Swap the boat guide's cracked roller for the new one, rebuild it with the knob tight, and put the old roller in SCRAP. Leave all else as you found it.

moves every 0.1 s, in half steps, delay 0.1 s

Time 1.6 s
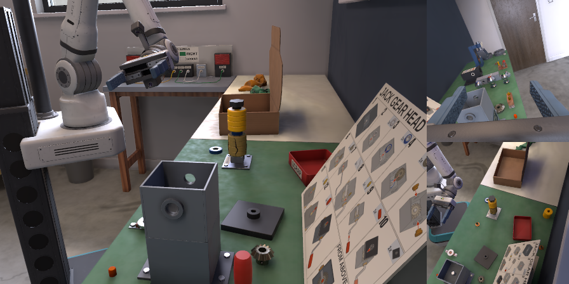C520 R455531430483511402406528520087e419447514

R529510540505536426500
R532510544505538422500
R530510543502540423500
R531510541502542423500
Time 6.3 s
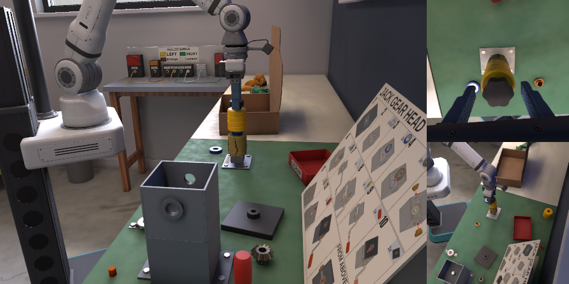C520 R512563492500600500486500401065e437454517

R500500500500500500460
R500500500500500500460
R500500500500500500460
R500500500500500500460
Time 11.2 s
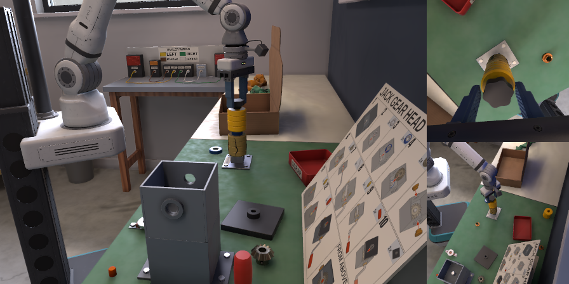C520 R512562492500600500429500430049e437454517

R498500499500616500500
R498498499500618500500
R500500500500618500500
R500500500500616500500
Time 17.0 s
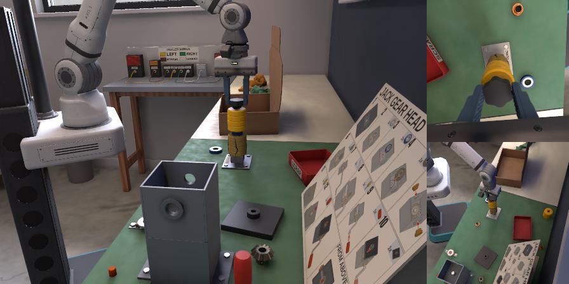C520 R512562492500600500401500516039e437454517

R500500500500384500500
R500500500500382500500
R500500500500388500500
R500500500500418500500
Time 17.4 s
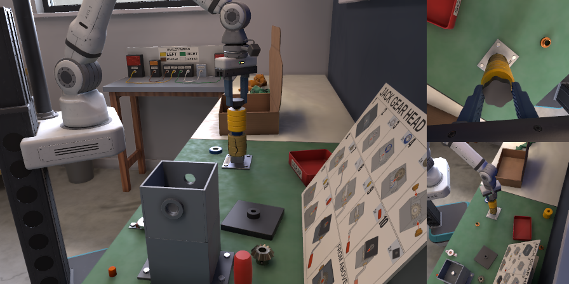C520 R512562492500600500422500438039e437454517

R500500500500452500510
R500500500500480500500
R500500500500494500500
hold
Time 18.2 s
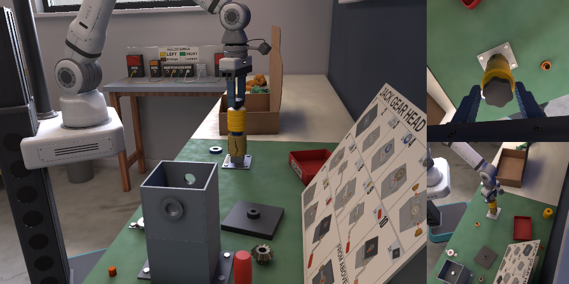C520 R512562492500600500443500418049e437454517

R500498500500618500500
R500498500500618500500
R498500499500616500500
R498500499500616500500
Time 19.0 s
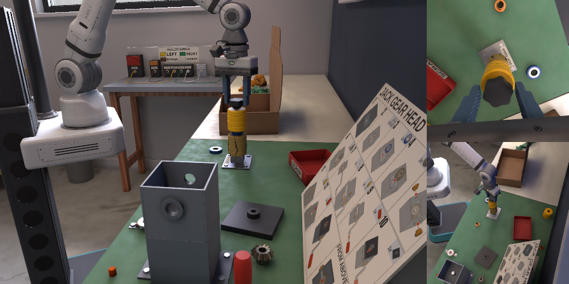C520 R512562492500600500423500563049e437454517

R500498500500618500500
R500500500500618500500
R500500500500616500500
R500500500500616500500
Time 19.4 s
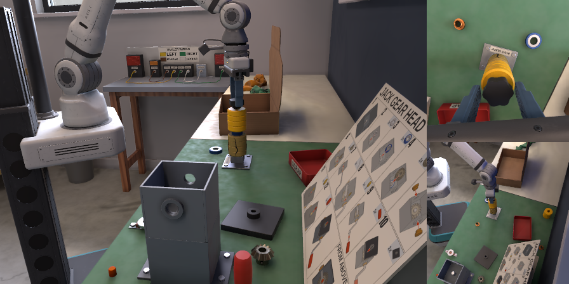C520 R512561492500600500495500600049e437454517

R500500500500618500500
R500500500500618500500
R500498500501616498500
R500498500501616498500
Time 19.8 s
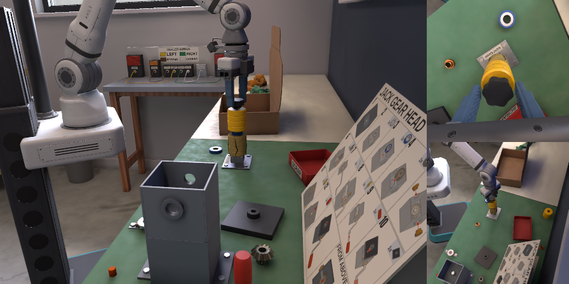C520 R512562492500600500571500570049e437454517

R498500499500618500500
R500500500500618500500
R500500500500616500500
R500498500500616500500
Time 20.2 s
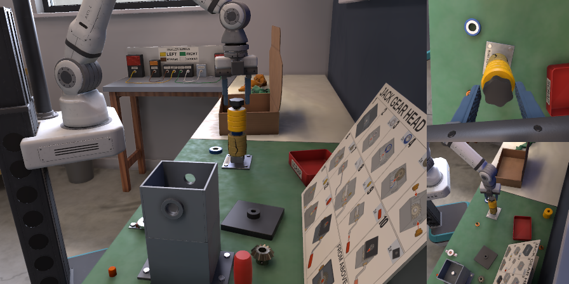C520 R512561492500600500600500495049e436454517

R500500500500618500500
R500500500500618500500
R499500502500616500500
R500498500501616498500
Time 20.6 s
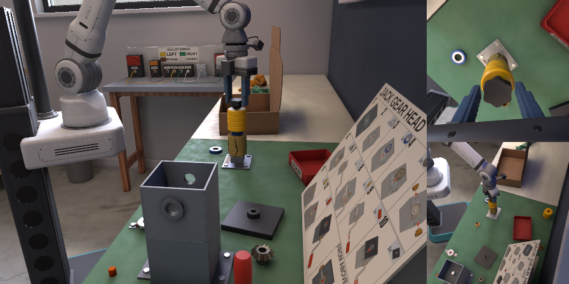C520 R512561492500600500563500422049e437454517

R500498500501610498500
R498500499500582500500
R500500500500546500460
R500500500500520500460
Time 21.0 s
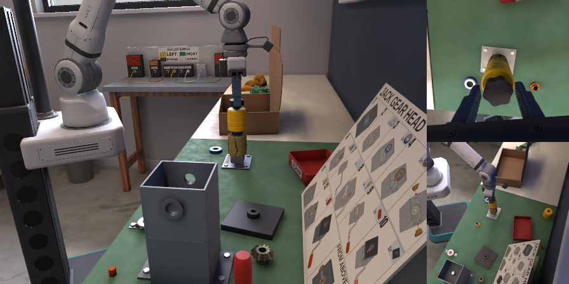C520 R512561492500600500494500400049e436454517

R500500500500508500460
R500500500500502500460
R500500500500500500490
R500500500500500500490
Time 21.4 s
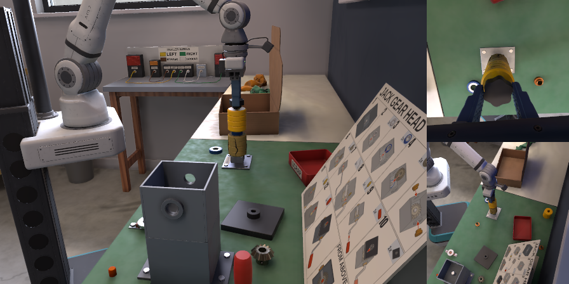C520 R512561492500600500485500401039e436454517

R500500500500500500490
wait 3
R500500500500452500500
R500500500500406500500
R500498500498384499500
R500498500498384499500
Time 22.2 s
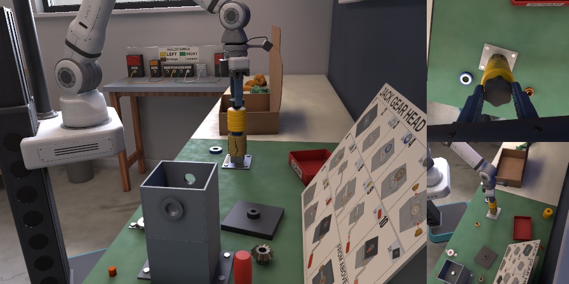C520 R512561492500600500527500404039e436454517

R500498500497384501500
R500498500498384499500
R500498500500382500500
R500498500500382500500
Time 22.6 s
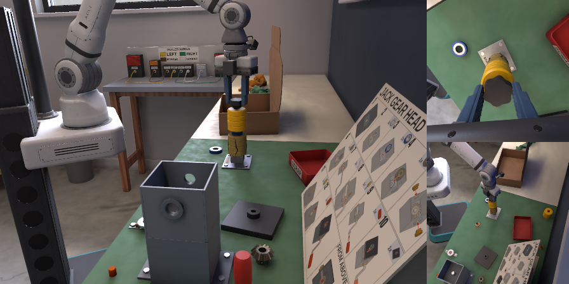C520 R512561492500600500589500455039e436454517

R500496500500382500500
R500496500500384500500
R500496500500384500500
R500496500500382500500
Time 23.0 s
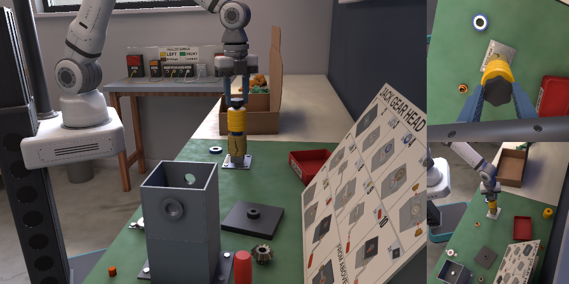C520 R512561492500600500593500536039e436454517

R500496500500382500500
R500496500500384500500
R500496500500384500500
R500494500498382499500
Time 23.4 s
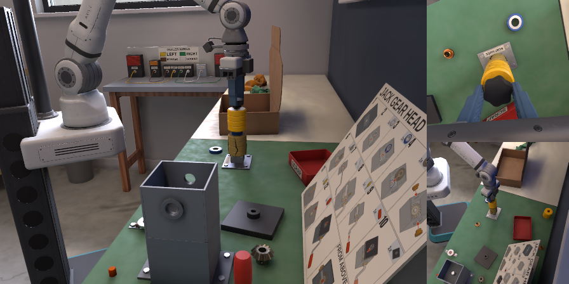C520 R512561492500600500536500593039e436454517

R500494500498382499500
R500494500500382500500
R500494500500382500500
R500494500498384499500
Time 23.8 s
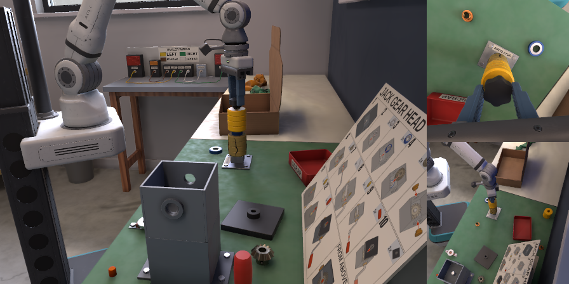C520 R512561492500600500455499589039e436454517

R500494500498384499500
R500494500500382500500
R500492500498382499500
R500492500498382499500
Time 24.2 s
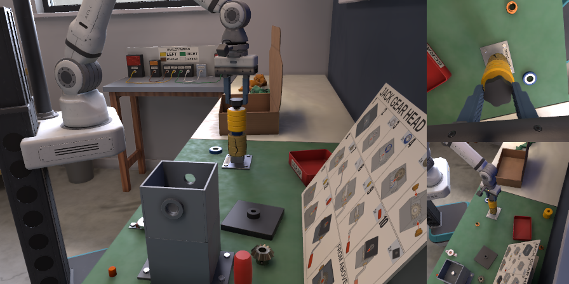C520 R512561492500600500404500526039e436454517

R500492500500384500500
R500492500500384500500
R500492500500382500500
R500492500500388500500
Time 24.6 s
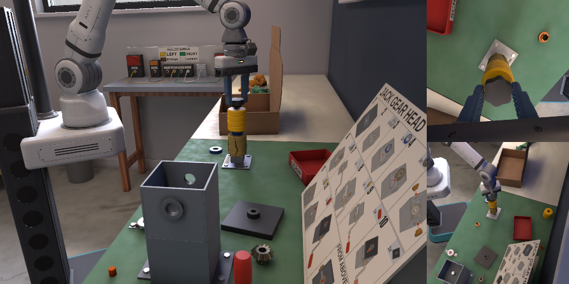C520 R512561492500600500416500446039e436454517

R500492500500418500500
R500492500500452500500
R500492500500480500500
hold
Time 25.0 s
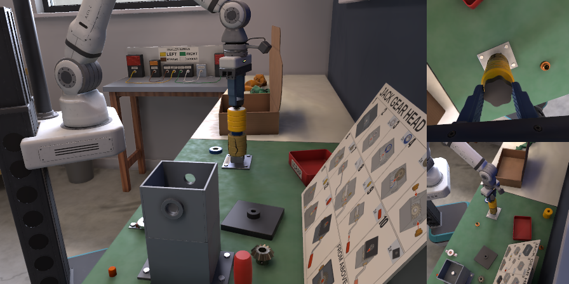C520 R512561492500600500453500412039e436454517

hold
R500492500498500499510
hold
hold
R500492500500500500500
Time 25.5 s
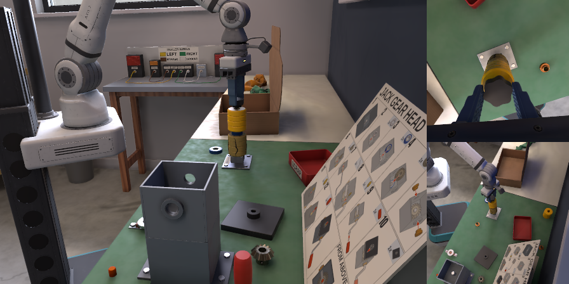C520 R513560492500600500454500411045e436454517

R497500501500508500500
R498502499500546500500
R498502499500590500500
R500502500500612500500
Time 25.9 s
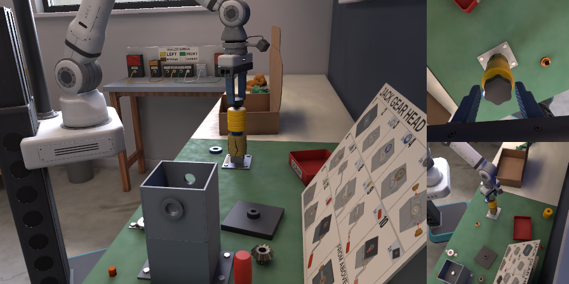C520 R512560492500600500436500423049e435454518

R500502500500616500500
R500500500500616500500
R498500499500618500500
R500500500501618498500
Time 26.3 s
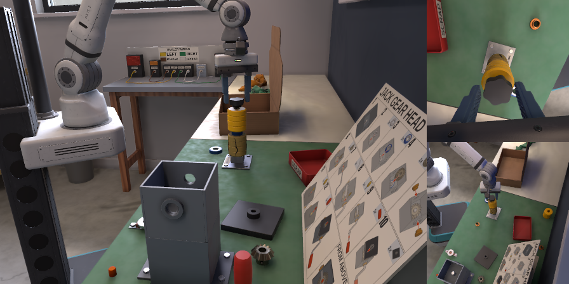C520 R512560492500600500400500495049e436454518

R500500500501618498500
R500500500500616500500
R500500500502616501500
R500500500502616501500
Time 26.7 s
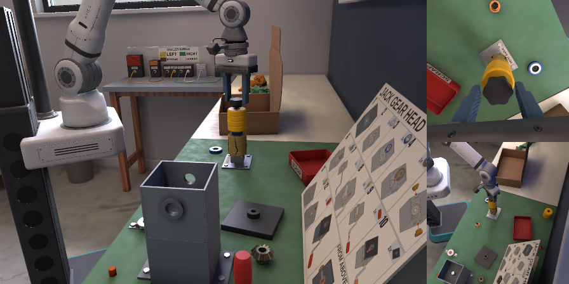C520 R512560492500600500430500571049e436454518

R500500500500618500500
R500500500500618500500
R500500500501616498500
R498500499501616498500
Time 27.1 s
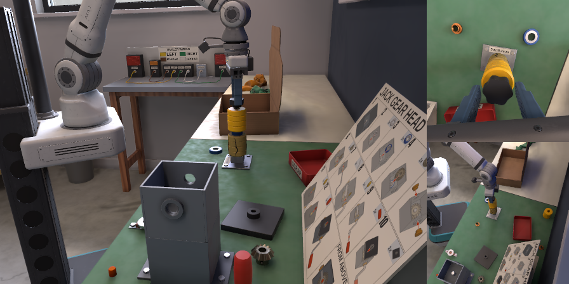C520 R512560492500600500506500600049e436454517

R498500499500618500500
R500500500500618500500
R502502501500616500500
R499500502500616500500
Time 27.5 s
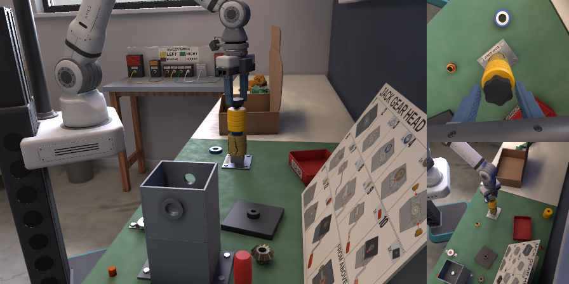C520 R512560492500600500578500563049e436454517

R500500500500618500500
R500500500501618498500
R500500500501616498500
R498500499500616500500
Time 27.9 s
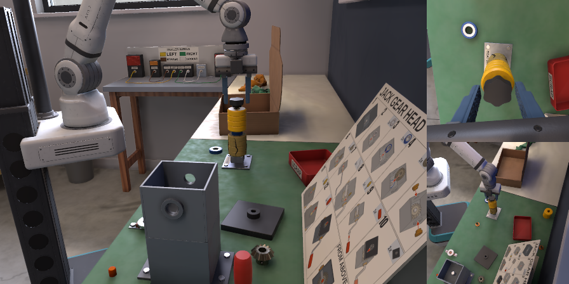C520 R512561492500600500599500484049e436454517

R500500500500618500500
R500502500500618500500
R500500500501616498500
R500500500501616498500
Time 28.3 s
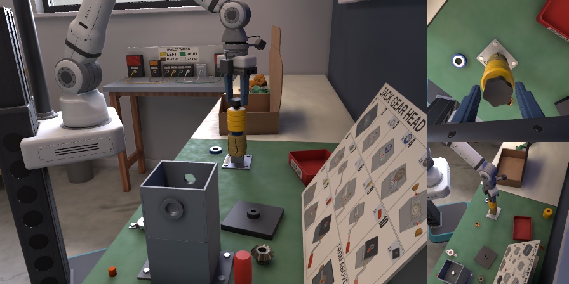C520 R512561492500600500555500416049e436454517

R500500500500612500500
R500500500500582500500
R500500500500546500460
R500500500500520500460
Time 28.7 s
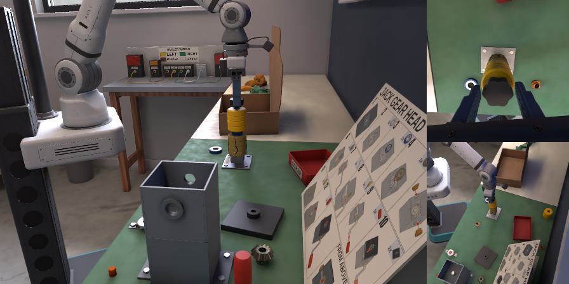C520 R512561492500600500491500400049e436454517

R500500500500506500460
R500500500500500500460
R500498500500500500460
hold
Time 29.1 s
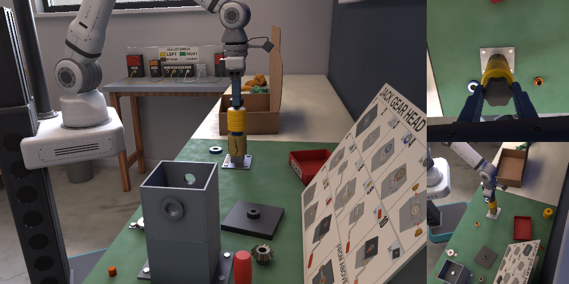C520 R512561492500600500485500401039e436454517

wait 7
R500496500500454500500
R500496500500408500500
R500496500500384500500
R500496500500382500500
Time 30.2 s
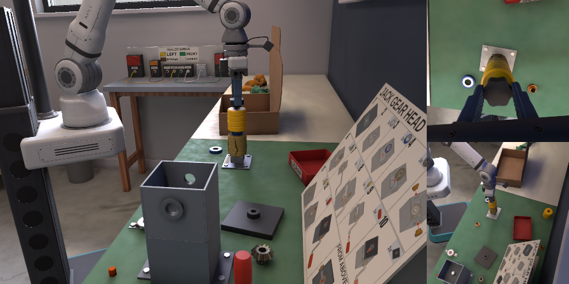C520 R512561492500600500516500401039e436454517

R500496500500382500500
R498494499500384500500
R498494499500384500500
R500494500500382500500
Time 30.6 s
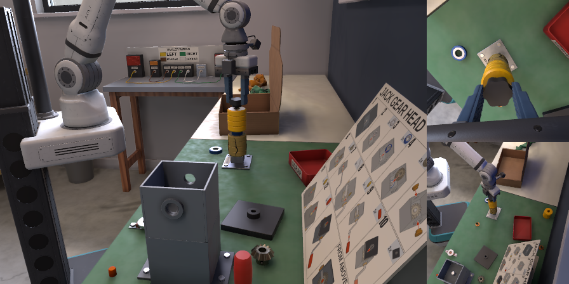C520 R512561492500600500584500446039e436454517

R500494500498382499500
R500494500498382499500
R500494500500384500500
R500494500500384500500
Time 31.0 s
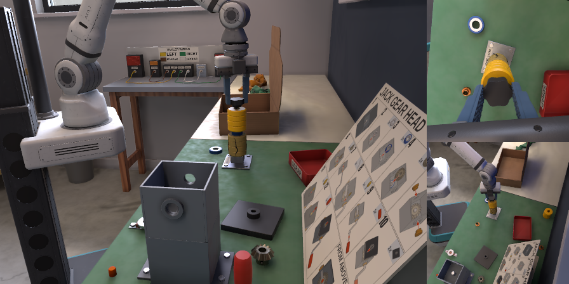C520 R512561492500600500597500526039e436454517

R500492500498382499500
R500492500498382499500
R500492500498382499500
R500492500498384499500
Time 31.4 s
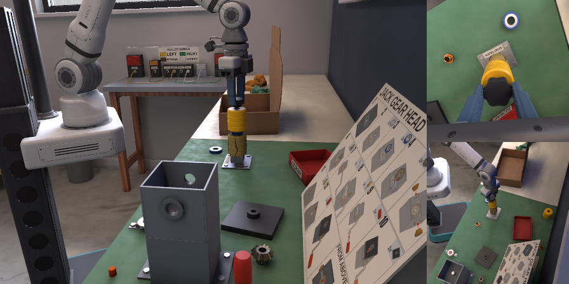C520 R512561492500600500545500589039e436454517

R500492500498384499500
R500492500498382499500
R500492500498382499500
R500490500498382499500
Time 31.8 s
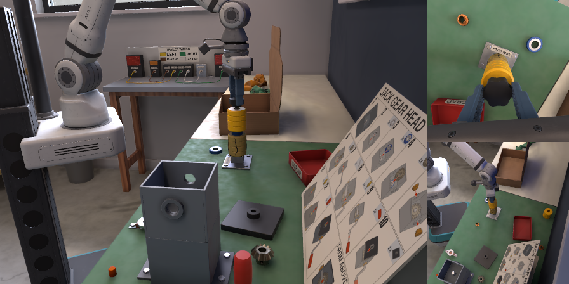C520 R512561492500600501465499594039e436454517

R500490500498384499500
R500490500498384499500
R500490500498382499500
R500490500498382499500
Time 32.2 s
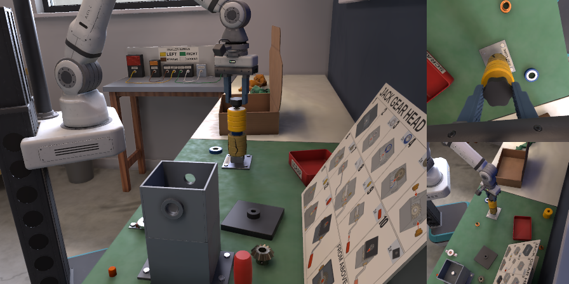C520 R512561492500600500407499537039e436454517

R500490500498382499500
R500490500500384500500
R500488500500384500500
R500488500500388500500
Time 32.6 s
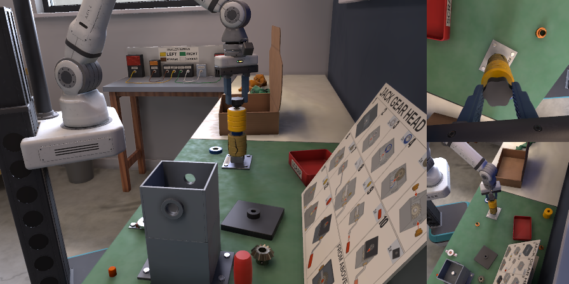C520 R512561492499600500411500455039e436454517

R500488500500418500500
R500488500500452500500
R500488500500480500500
hold
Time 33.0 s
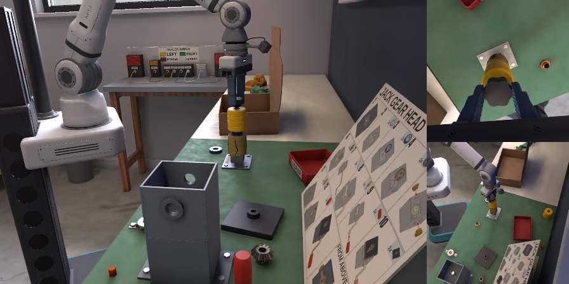C520 R512561492500600500451500413039e436454517

hold
R500488500500500500510
hold
R497494501500500500500
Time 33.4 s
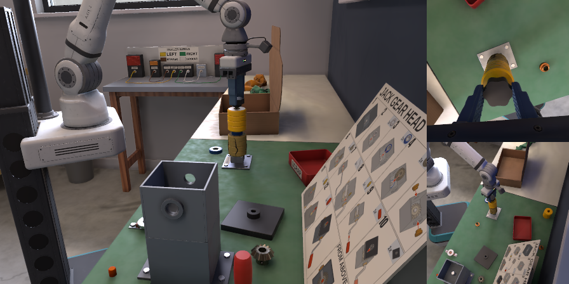C520 R513560492500600500454500411042e436454517

R497504501
R497504501500508500500
R497500501500546500500
R498500499500590500500
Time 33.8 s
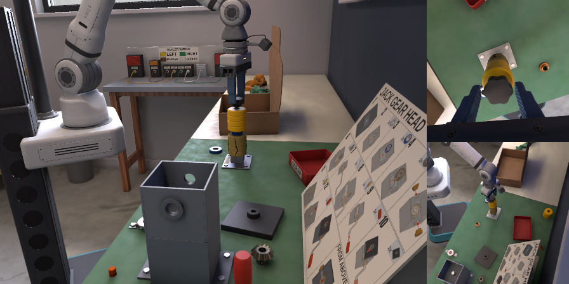C520 R512559492500600500452500412049e435454518

R500500500500612500500
R500500500500616500500
R500500500500618500500
R500500500501618498500
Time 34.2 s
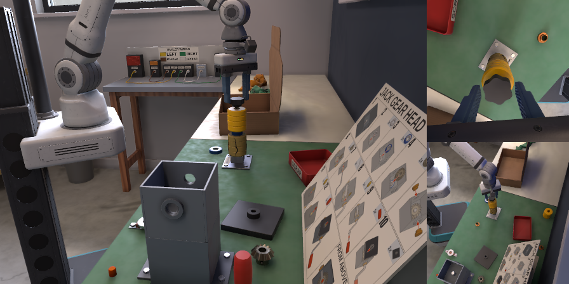C520 R512559492500600500406500465049e435454518

R500502500501616498500
R500500500500616500500
R500500500500618500500
R500500500500618500500
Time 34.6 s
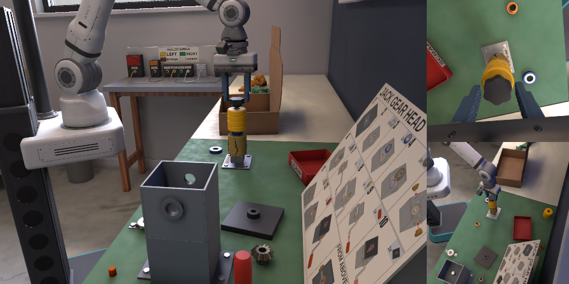C520 R512560492500600500411500546049e436454518

R498500499500616500500
R500500500500616500500
R500500500501618498500
R500500500501618498500
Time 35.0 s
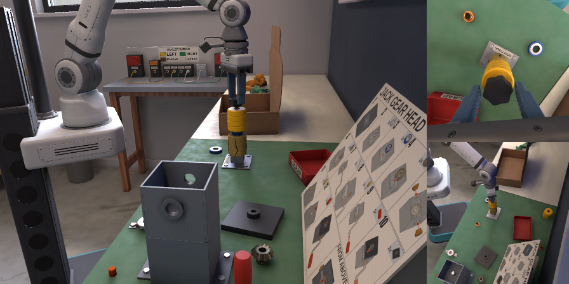C520 R512560492500600500474500597049e436454518

R498500499501616498500
R500500500502616501500
R500500500502618501500
R500500500500618500500
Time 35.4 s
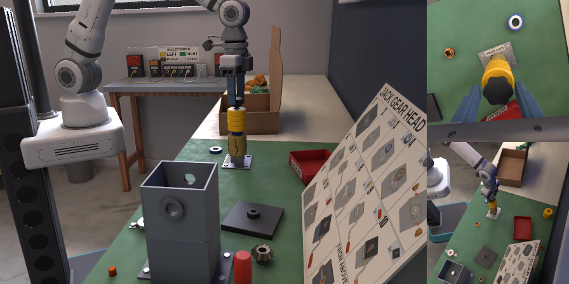C520 R512560492500600500554500584049e436454518

R500500500500616500500
R500500500501616498500
R500502500501618498500
R500500500500618500500
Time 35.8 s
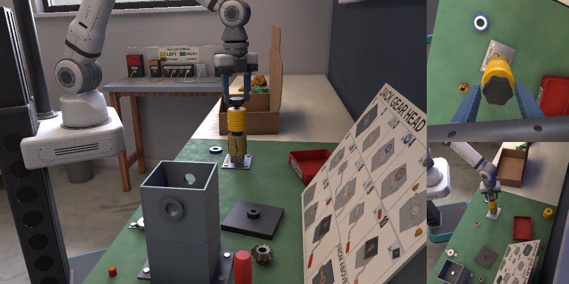C520 R512560492500600500599500516049e436454517

R500500500500616500500
R500500500500616500500
R498500499500616500500
R500500500500618500500
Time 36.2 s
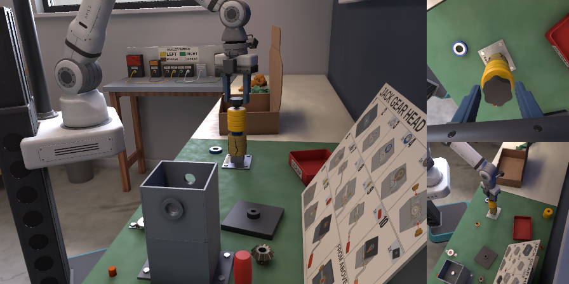C520 R512560492500600500578500437049e436454517

R500500500500618500500
R500500500501612498500
R500500500501580498500
R500500500500546500460
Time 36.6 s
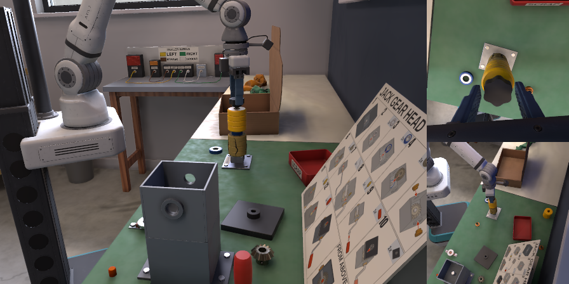C520 R512560492500600500507500400049e436454517

R500500500500520500460
R500500500500508500460
R500500500500502500460
hold
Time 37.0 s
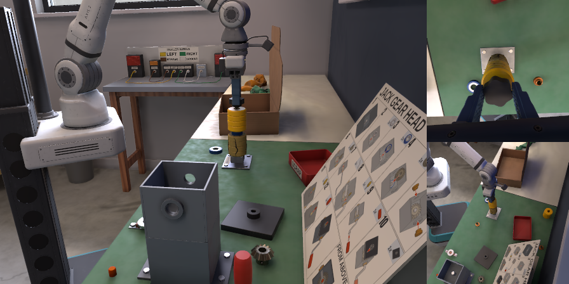C520 R512560492500600500485500401039e436454517

hold
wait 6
R500500500500452500500
R500500500500406500500
R500500500500384500500
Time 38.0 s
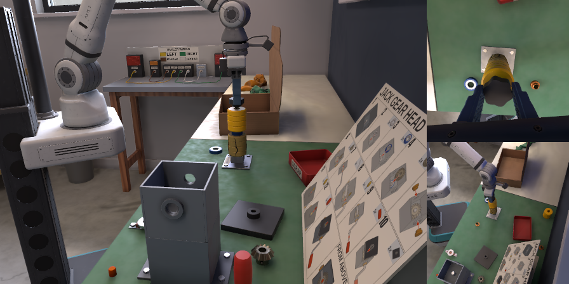C520 R512560492500600500506500400039e436454517

R500500500500384500500
R500500500499384502500
R500498500497384501500
R500498500500382500500
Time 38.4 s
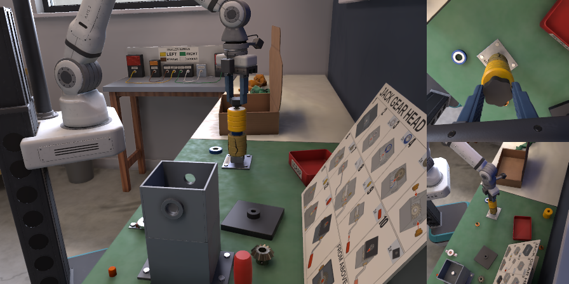C520 R512560492500600500578500437039e436454517

R500498500500382500500
R500498500500382500500
R500498500500382500500
R500496500500384500500
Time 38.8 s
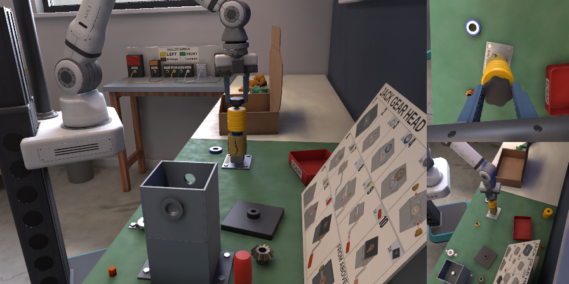C520 R512560492500600500599500516039e436454517

R498498499500384500500
R500498500500382500500
R500498500500382500500
R500498500497384501500
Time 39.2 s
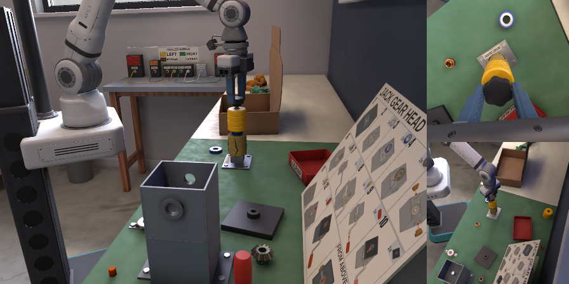C520 R512560492500600501554499584039e436454517

R500498500498384499500
R500498500500382500500
R498498499500382500500
R500498500499384502500
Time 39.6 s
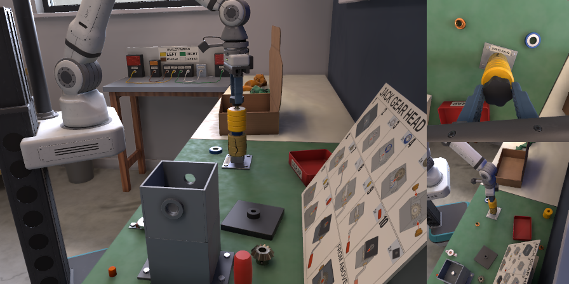C520 R512559492500600500474500597039e435454518

R500498500499384502500
R500498500500382500500
R500500500500382500500
R500498500500384500500
